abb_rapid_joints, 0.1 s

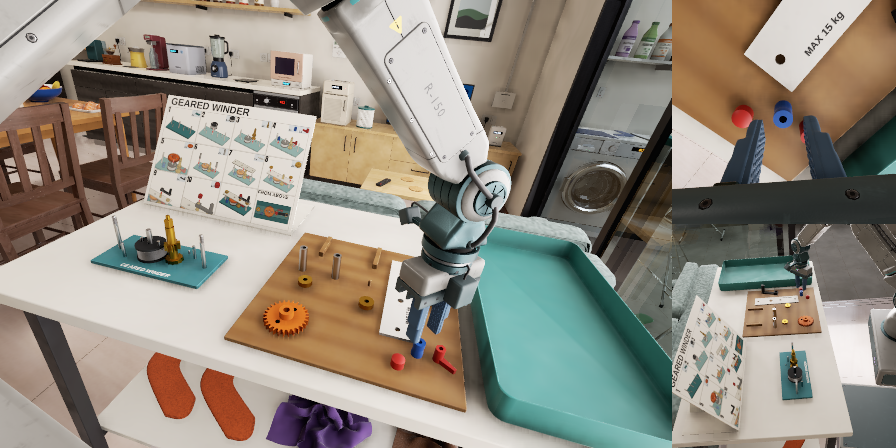R joints 28 42 -13 96 12 43 -102, 492 -328 63, 0 0 -100, 82 -58 0, 32. Torso joints 525. Camera 100 -329 406, 82 33 -46, 42 -90 10
MoveAbsJ [28.2,41.6,-12.7,96.5,12.4,43.4,-101.7], vmax, fine, tool0;
g_MoveTo 31.6;
Set_torso [525.3];

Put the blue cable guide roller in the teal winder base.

MoveAbsJ [28.3,42.2,-12.5,96.7,12.5,42.5,-101.8], vmax, fine, tool0;
